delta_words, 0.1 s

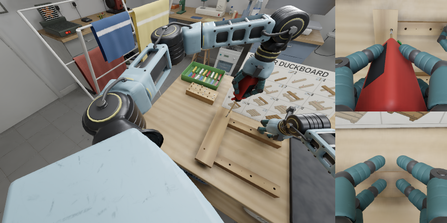R 466 502 284, 25 88 41, 85 0 -53, 14, tips 19 -15 131, 19 15 131, -19 14 131, -19 -14 131. L 299 328 367, 0 100 -1, 85 0 -52, 17, tips 19 17 130, 19 -17 130, -19 -17 130, -19 18 130. Base. Head 60 52. Camera 554, 0 78 62, 100 0 0

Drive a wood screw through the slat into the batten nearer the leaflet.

R down 7 tipaway 0 open 1t500500500i500500500m500506502r500496502 L right 2 down 6 away 1 close 15t499471485i504545464m504546461r504454460 B500500500
